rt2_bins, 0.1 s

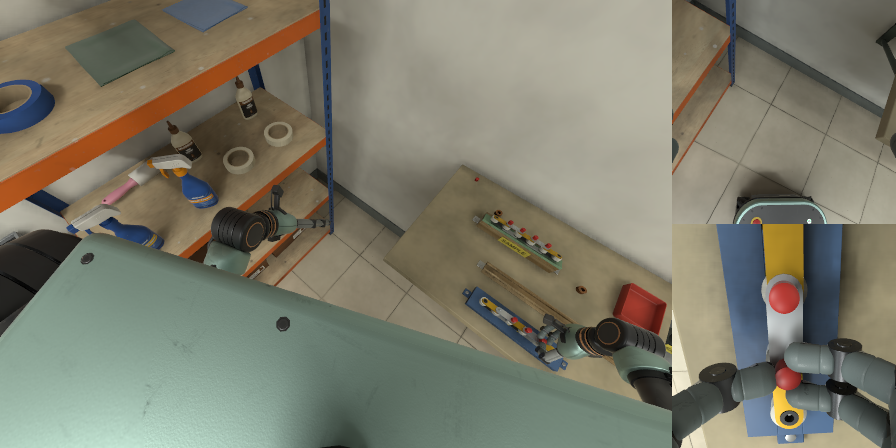R 308 -533 900, 3 1 -100, 91 -42 2, 3, tips 0 -12 129, 12 9 131, -12 8 130. L 393 204 1095, 60 -17 -78, -2 -98 20, 126, tips 0 75 145, 12 -74 147, -12 -74 147. Base. Camera 112 17 1687, 44 13 -89, 29 -96 0

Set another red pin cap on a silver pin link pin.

0 128 128 128 128 128 128 255 128 127 129 128 128 128 128 128 128 128 128 128 128 128 128 0 128 128 128 128 128 128 128 128 128 128 128 128
